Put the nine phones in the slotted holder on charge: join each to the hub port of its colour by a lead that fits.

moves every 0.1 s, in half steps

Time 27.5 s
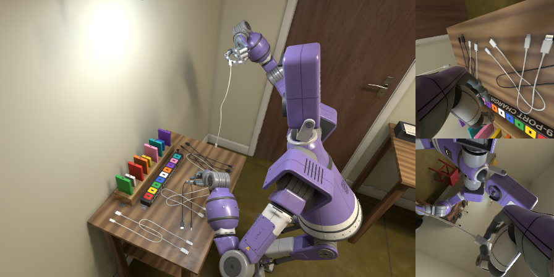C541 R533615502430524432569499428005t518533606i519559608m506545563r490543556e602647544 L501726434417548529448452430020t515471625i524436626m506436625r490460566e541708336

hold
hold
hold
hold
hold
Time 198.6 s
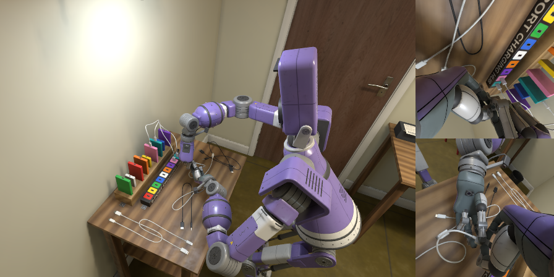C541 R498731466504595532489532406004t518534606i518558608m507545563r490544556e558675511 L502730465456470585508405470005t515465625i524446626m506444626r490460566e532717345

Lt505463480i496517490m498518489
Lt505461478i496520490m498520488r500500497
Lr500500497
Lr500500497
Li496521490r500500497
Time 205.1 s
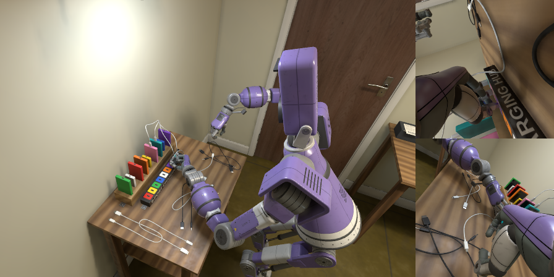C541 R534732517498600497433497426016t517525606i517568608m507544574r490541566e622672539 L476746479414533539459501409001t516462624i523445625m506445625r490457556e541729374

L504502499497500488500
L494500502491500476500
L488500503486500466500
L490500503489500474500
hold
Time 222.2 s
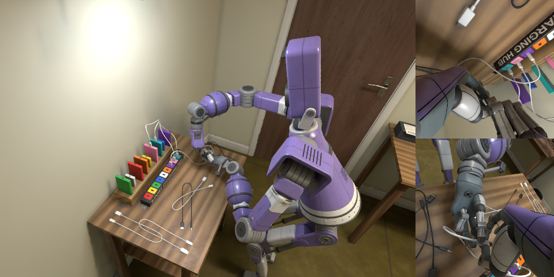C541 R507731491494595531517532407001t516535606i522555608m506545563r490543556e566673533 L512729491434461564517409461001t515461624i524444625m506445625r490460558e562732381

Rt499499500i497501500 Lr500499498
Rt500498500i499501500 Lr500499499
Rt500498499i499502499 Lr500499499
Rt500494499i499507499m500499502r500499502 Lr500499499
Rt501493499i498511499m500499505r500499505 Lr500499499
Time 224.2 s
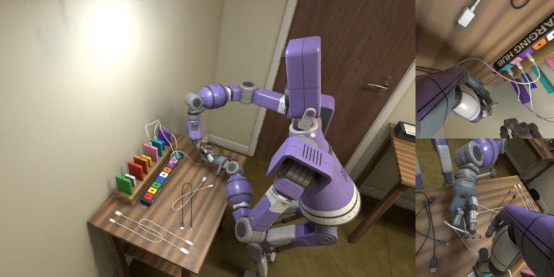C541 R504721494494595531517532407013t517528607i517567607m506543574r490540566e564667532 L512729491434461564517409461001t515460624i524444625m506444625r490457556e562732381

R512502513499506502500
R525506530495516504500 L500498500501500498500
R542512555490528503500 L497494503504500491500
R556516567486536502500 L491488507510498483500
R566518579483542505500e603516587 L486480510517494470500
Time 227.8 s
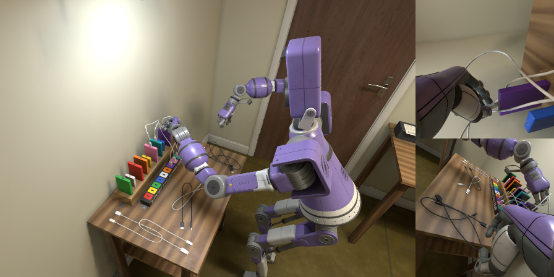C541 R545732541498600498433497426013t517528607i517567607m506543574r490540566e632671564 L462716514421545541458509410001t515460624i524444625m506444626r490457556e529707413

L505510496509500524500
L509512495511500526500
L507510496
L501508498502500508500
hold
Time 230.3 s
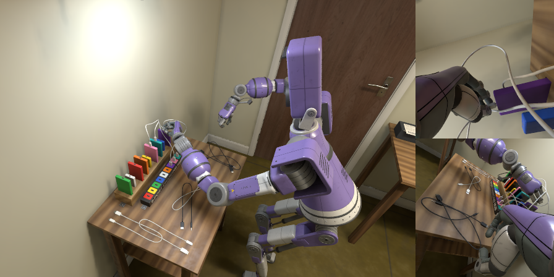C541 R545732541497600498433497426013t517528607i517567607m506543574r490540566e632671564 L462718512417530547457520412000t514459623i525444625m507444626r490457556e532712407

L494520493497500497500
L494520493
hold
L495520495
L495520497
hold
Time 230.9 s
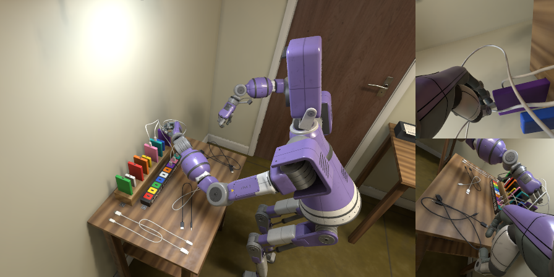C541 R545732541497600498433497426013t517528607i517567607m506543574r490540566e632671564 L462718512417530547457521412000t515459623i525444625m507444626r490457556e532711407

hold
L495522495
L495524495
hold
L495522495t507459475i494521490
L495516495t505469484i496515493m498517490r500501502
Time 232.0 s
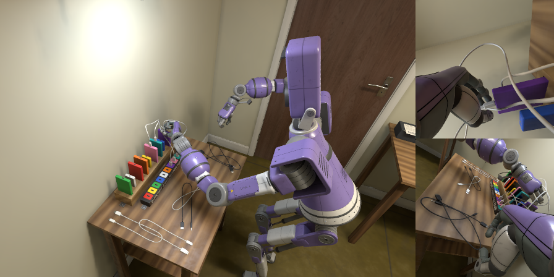C541 R545732541498600498433497426013t517528607i517567607m506543574r490540566e632671564 L462718511417532547458520412016t515469624i524438625m506437625r490459565e532711407

L510494493t500501500m500499500r500501502
L521490488i500501500m500501500
L526484480t500499500
L524474475
L529458463
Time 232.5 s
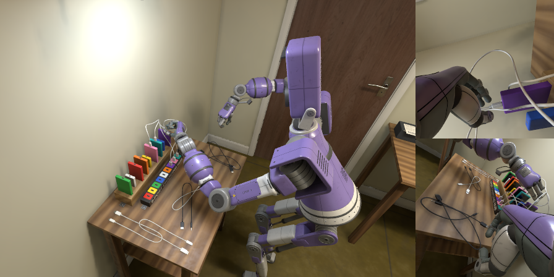C541 R545732542498600498433497426013t517528607i517567607m506543574r490540566e632671564 L467714507417532547458520412015t515468624i524438625m506438625r490460566e534715403

L538446452
L559444444e528530459
L576454443
L590470442
L594484442
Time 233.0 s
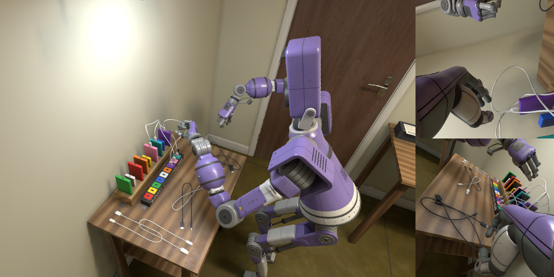C541 R545732542498600498433497426013t517528607i517567607m506543574r490540566e632671564 L485702493417532547458520412015t515468624i524438625m506438625r490460566e542722392

L591500445
L584510451
L566512461e552526465
L550510471e543518475
L525506487
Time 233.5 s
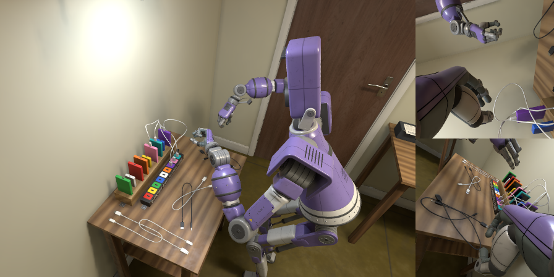C541 R545731541497600498433497426013t517528607i517567607m506543574r490540566e632671564 L502704482417532547458520412015t515468624i524438625m506438625r490460566e555729381

hold
L500502500
hold
R499502496500502500500t500499499 L499500498498500501500t500502500i500498500m500498500
R493504481500512500500 L498504484494500502500
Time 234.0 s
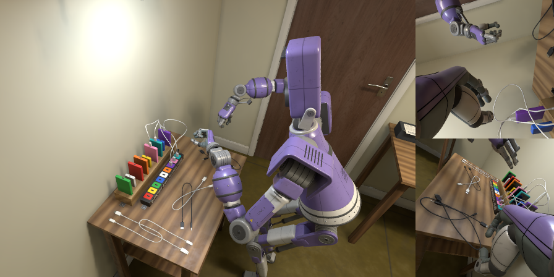C541 R545732541497600498432497427013t517527606i517567607m506543574r490540566e632671564 L502704482417532546458519411017t515469624i524437625m506437625r490460566e556729381

R487506460500522500500t500499500 L496510464488502501500t500502500i500498500
R478510436500536500500 L493516438478504504500
R472512416500548500500 L490520422473506506500
R467512405500552500500 L488522412469506507500
R466512402500554500500 L489524408466506505500
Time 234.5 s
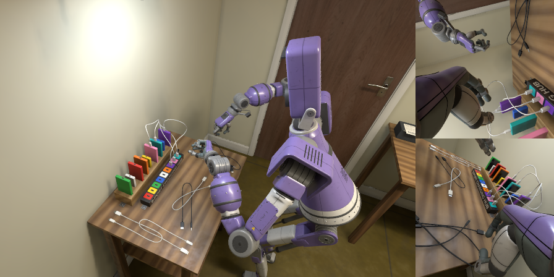C541 R538735522498600500410498456014t517527607i517567607m506543574r490540566e629673564 L500709464417538542454498411020t515471624i524436625m506436625r490460566e552720363

R466514400498558501500 L487524402465508508500e496424404
R463514398498560501500 L487526402465508508500
R460512395501562502500 L486528398462508506500
R460512393501564502500e374574444 L485528396462506506500
R459518391501564502500e366576421 L486526398462506506500
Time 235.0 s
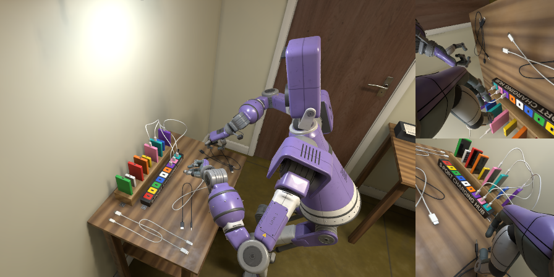C541 R530738498498600500400498501014t517527607i517567607m506543574r490540566e605688556 L498715440417544535450470419020t515471624i524436625m506436625r490460566e553697339

R460522393501562502500e370574399 L489524408467506507500
R464536400501554502500e390570390 L492518426473506506500
R470552409500544500500e415564391 L492516442478504504500
R476556430500530500500e448550411 L495508466488502501500
R484548450500520500500e470536436 L498502486
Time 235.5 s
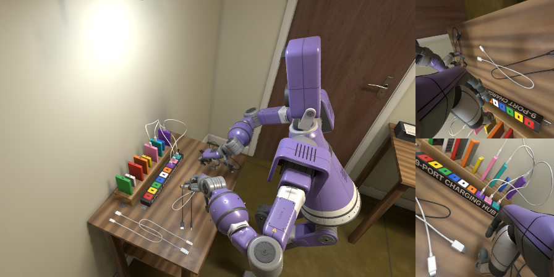C541 R521748473497600501410497544014t517527607i517567607m506543574r490540566e581705531 L495720422417548529448451430020t515471624i524436625m506436625r490460566e555675329

R490530474e485520463
R497512490502504499500e496508485
Re499500496 L501500502
R500502500500500500500
hold
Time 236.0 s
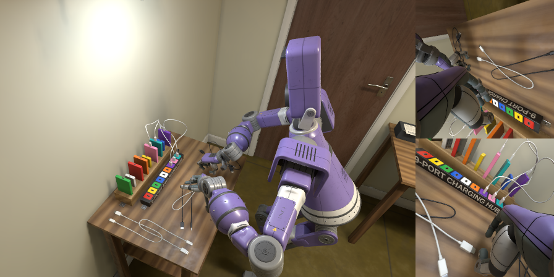C541 R521751471497600502412497547014t517527607i517567607m506543574r490540566e579707526 L496720423417548529448451430020t515471624i524436625m506436625r490460566e555675329

hold
R499510496
R496524493
R494536487
R494540485
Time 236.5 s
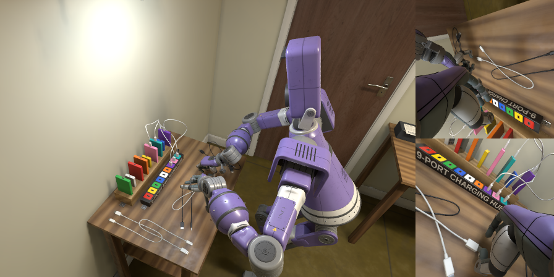C541 R520756469497600501412497547014t517527607i517567607m506543574r490540566e579709524 L496720423417548529448451430020t515471624i524436625m506436625r490460566e555675329

R495534489
R496528495
R498518499
R500516500
R502512499
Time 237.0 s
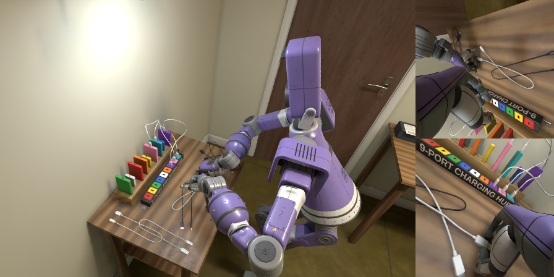C541 R519762468497600501412497547014t517527607i517567607m506543574r490540566e580712522 L496720423417548529448451430020t515471624i524436625m506436625r490460566e555675329

hold
R500502500
hold
Rt500501500
Rt501505500i501496500
hold
Ri500495500
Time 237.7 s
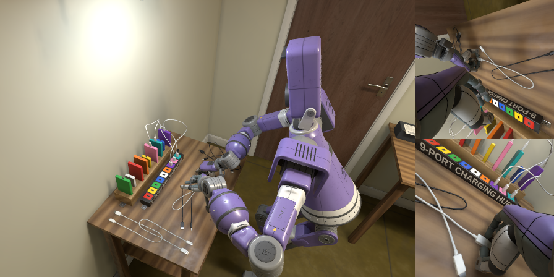C541 R519763468497600501412497547008t518531606i518564607m506543574r490540566e580712522 L496720423417548529448451430020t515471624i524436625m506436625r490460566e555675329

Ri500496500
Ri500496500
Rt500502500i501495500
R500504500t500499500i500499500
R500508500t500504498i501496498m500500498r500501499
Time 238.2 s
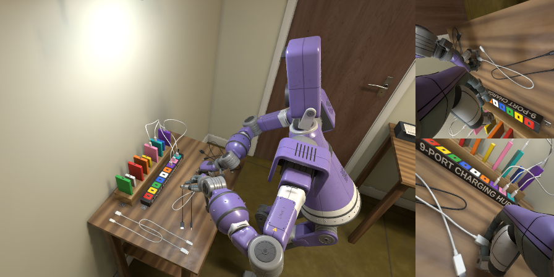C541 R519763468497600501412497547005t518532606i518560608m506543574r490540566e580712522 L496720423417548529448451430020t515471624i524436625m506436625r490460566e555675329

R500510500t501509496i502492495m500500497r500500497
Rt501511496i502490495m500500497
R500510500500500500500t501510496m500500497r500500497
Rt501511495i501488494m500500497r500500497
Rm500500497
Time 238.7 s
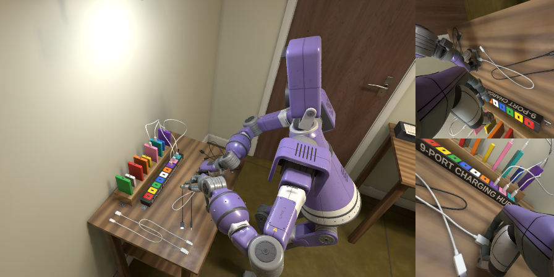C541 R519763468496600501412496547004t517533605i518560607m506543569r490540561e580712522 L496720423417548529448451430020t515471624i524436625m506436625r490460566e555675329

Rm500500497r500500497
hold
Rm500500497r500501497
Rt502512495m500500497
R501498502t502514494i503486493r500501498
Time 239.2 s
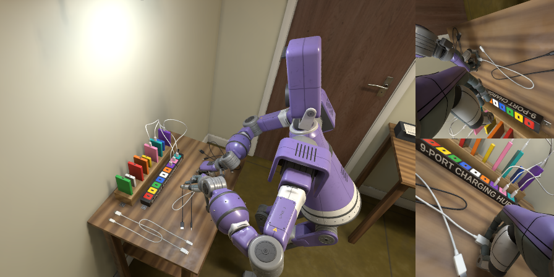C541 R519763468496600501412496547004t517533606i518560607m506543564r490541557e580712522 L496720423417548529448451430020t515471624i524436625m506436625r490460566e555675329

R501482502t502514493i503485492m500501498r500501499
R498466501500494500500t502515493r500501499
R497458497500484500500t502515492i501485491m500501499r500501499
R497456497500470500500r500501499
R495454495500456500500e495460541
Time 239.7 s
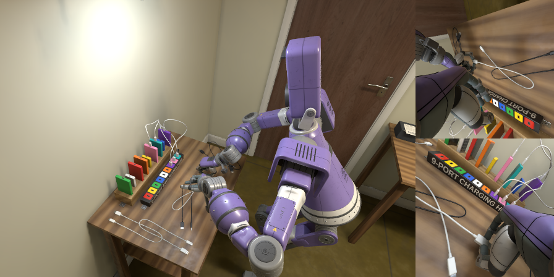C541 R519754467497600501406496534004t519533607i518560608m506545563r490543556e579709525 L496720423417548529448451430020t515471624i524436625m506436625r490460566e555675329

R495454495500446500500e497452549
R495450495502438499500e500446550
R495448495500436500500e503446549
R494446493500436500500e501444541
R494448493500438500500e500444535
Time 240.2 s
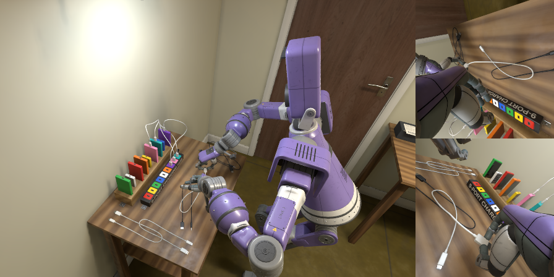C541 R517741466496600500402496480004t519533607i518559608m506545563r490543555e579696537 L496720423417548529448451430020t515471624i524436625m506436625r490460566e555675329

R494448493503438503500e498444532
R494448493504436505500e499444527
R496450493507438509500e498446521
R496450493510440512500
R496452495511440516500
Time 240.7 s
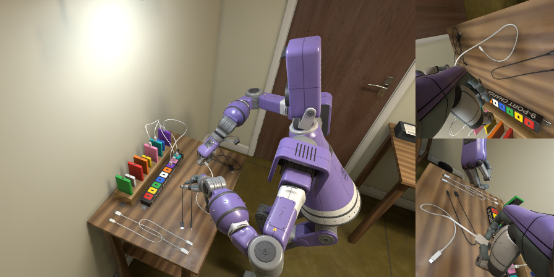C541 R516728464488599503427493432004t519533607i518559608m506545563r490543555e578682543 L496720423417548529448451430020t515471624i524436625m506436625r490460566e555675329

R496450495511440518500
R498452494512440520500
R498448494512440521500
R499446496512442521500
R501430502513444525500
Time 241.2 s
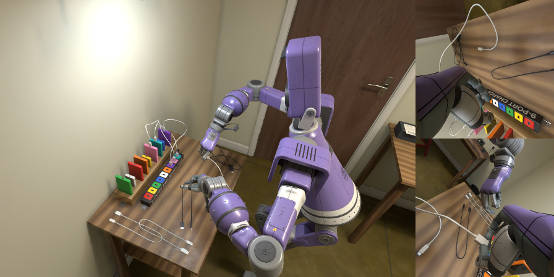C541 R515715463469595502472493404004t519533607i518559608m506545563r490543555e578671545 L496720423417548529448451430020t515471624i524436625m506436625r490460566e555675329

R504418507511448532500
R508400514508456537500e525458524
R510390522505464540500e535458530
R512384528503474541500
R514384529499482542500
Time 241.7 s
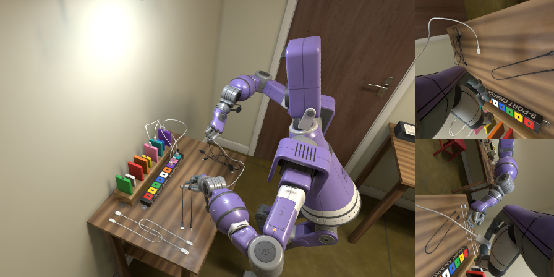C541 R516687467440579492506495400004t519533607i518559608m506545563r490543555e585661551 L496720423417548529448451430020t515471624i524436625m506436625r490460566e555675329

R517384531497486540500
R516382533497486540500e549480526
R518386541496484538500e550484523
R521392546496482537500e552492523
R525394559495480533500
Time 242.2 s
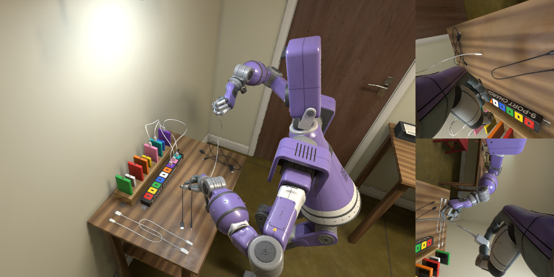C541 R520657477418554480522496402004t519533607i518559608m506545563r490543555e598657558 L496720423417548529448451430020t515471624i524436625m506436625r490460566e555675329

R529402565494478529500
R531408574495476526500
R536414583494474524500
R538424589495472518500
R542430596494472516500e518504505
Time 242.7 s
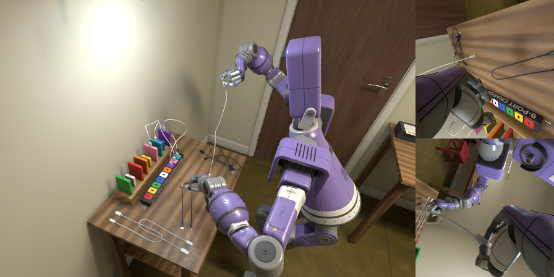C541 R529634497416535459543497410004t519533607i518559608m506545563r490543555e607661562 L496720423417548529448451430020t515471624i524436625m506436625r490460566e555675329

R542436598495470512500e511494503
R543440602494470510500
R543444600496470507500e475490492
R540448597496472507500t500516491e464484489
R532458578497476505500
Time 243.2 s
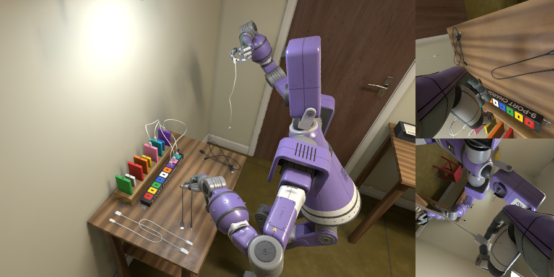C541 R540618521426525437565499424004t519533607i518559608m506545563r490543555e605659561 L495720423417548529448451430020t515471624i524436625m506436625r490460566e555675329

R525470559499482502500
R514482536501488502500
R502496514
hold
R498502499
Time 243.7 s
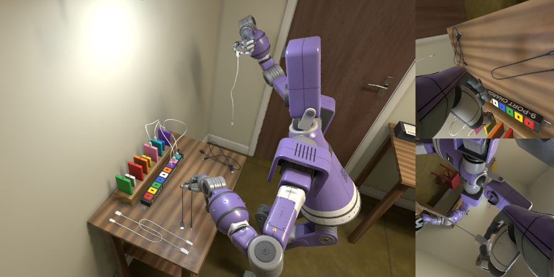C541 R543615527431523432570500429004t518533607i518560608m506545563r490543555e601655560 L496720423417548529448451430020t515471624i524436625m506436625r490460566e555675329

hold
hold
hold
R498500501
hold
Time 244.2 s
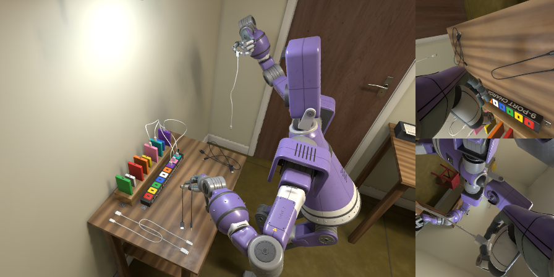C541 R543615527431524432570499428004t518533607i518560608m506545563r490543555e601655560 L496720423417548529448451430020t515471624i524436625m506436625r490460566e555675329

hold
hold
hold
hold
hold
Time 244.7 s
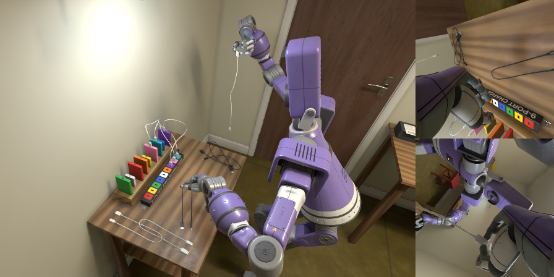C541 R543615527431524432570499428004t518533607i518560608m506545563r490543555e601655559 L496720423417548529448451430020t515471624i524436625m506436625r490460566e555675329

hold
B500501500
B500506500
B500513500
B501521500
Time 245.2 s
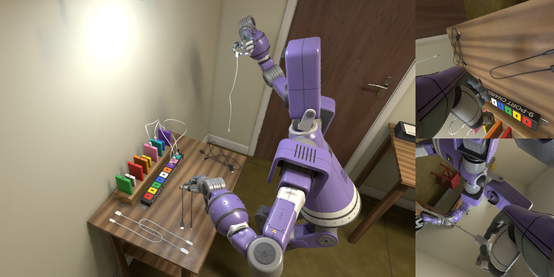C541 R542615524431524432570499428004t518533607i518560608m506545563r490543555e600655557 L494720420417548528448451430020t515471624i524436625m506436625r490460566e554675327

L499502496500500500500 B501527500
R497500497 B501532500
L499500498 B501533500
B502533500
B501530500
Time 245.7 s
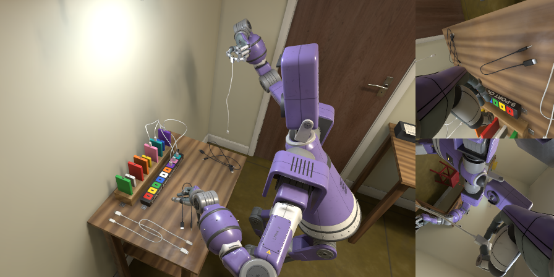C541 R535615509431524432570499428004t518533607i518560608m506545563r490543555e593655543 L488720405417548528448451430020t515471624i524436625m506436625r490460566e548674313

B501525500
B501518500
B501511500
hold
hold
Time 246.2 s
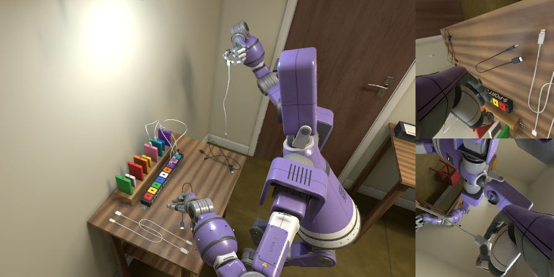C541 R531615503431524432570499428004t518533607i518560608m506545563r490543555e590655536 L484720399417548529448451430020t515471624i524436625m506436625r490460566e544674305

hold
hold
hold
hold
hold
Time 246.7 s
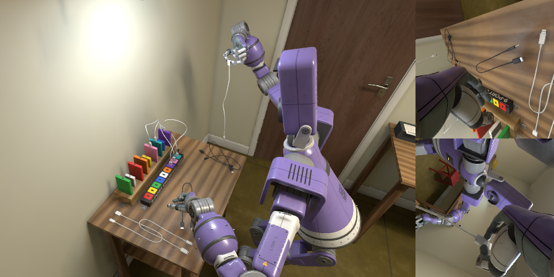C541 R532615503431524432570499428004t518533607i518560608m506545563r490543555e590655536 L485720399417548528448451430020t515471624i524436625m506436625r490460566e544674305

hold
hold
hold
hold
hold
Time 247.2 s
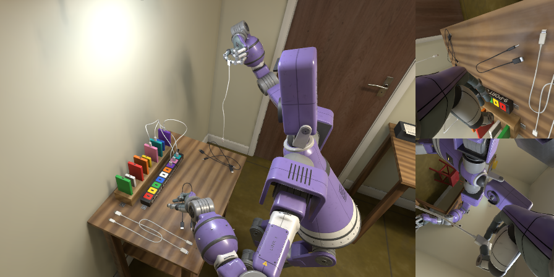C541 R532615503431524432570499428004t518533607i518560608m506545563r490543555e590655536 L485720399417548528448451430020t515471624i524436625m506436625r490460566e544674305

hold
hold
hold
hold
hold
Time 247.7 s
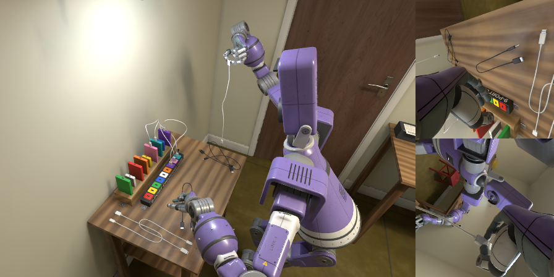C541 R532615503431524432570499428004t518533607i518560608m506545563r490543555e590655536 L485720399417548528448451430020t515471624i524436625m506436625r490460566e544674305

hold
hold
hold
hold
hold
